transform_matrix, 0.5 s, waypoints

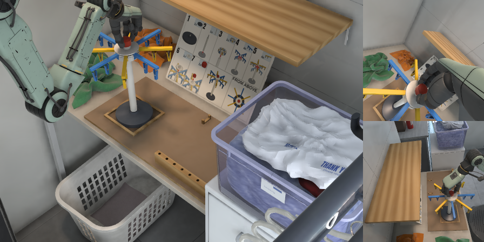R 475 269 353, -1 0 -100, 79 62 0, 26, tips 18 31 149, 32 75 150, 8 77 150, -14 49 75. Camera 22 -1264 1437, 28 68 -68, 91 -41 -3
matrix: -0.616 0.788 -0.005 0.475 0.788 0.616 0.002 0.269 0.005 -0.003 -1.000 0.353; gripper: 0.026; thumb: 0.018 0.031 0.149; index: 0.032 0.075 0.150; middle: 0.008 0.077 0.150; ring: -0.014 0.049 0.075

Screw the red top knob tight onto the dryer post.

matrix: -0.311 0.950 0.000 0.474 0.950 0.311 0.000 0.269 0.000 0.000 -1.000 0.353; gripper: 0.028; thumb: 0.018 0.030 0.149; index: 0.032 0.076 0.150; middle: 0.008 0.079 0.150; ring: -0.014 0.049 0.076
